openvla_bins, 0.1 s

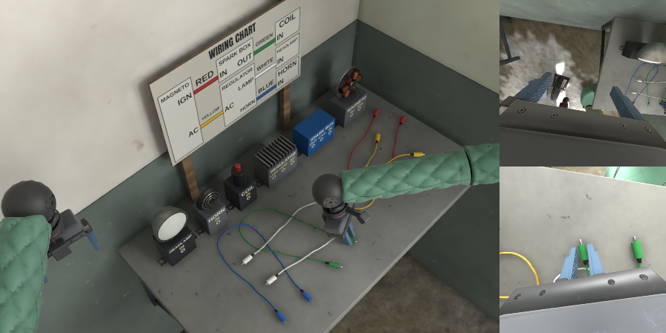R 280 200 1436, 37 67 65, -40 74 -54, 19. L -378 196 1062, 6 61 79, 80 -50 33, 110. Base. Camera 1288, -6 -61 -79

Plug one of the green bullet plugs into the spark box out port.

128 128 128 128 128 128 0 128 128 128 128 128 128 255 128 128 128
